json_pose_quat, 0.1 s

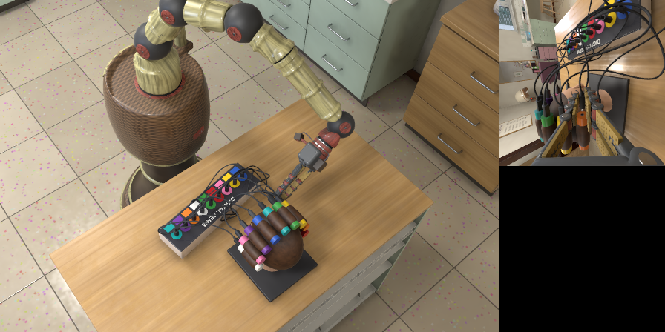R 661 -153 1035, -20 -80 -56, 16 54 -83, 12. Base. Camera 1041 -910 2437, -31 46 -83, 81 58 2
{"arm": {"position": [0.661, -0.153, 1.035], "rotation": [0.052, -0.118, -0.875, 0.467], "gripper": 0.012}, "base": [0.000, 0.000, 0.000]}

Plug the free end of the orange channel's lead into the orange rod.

{"arm": {"position": [0.664, -0.155, 1.034], "rotation": [0.056, -0.111, -0.876, 0.466], "gripper": 0.000}}
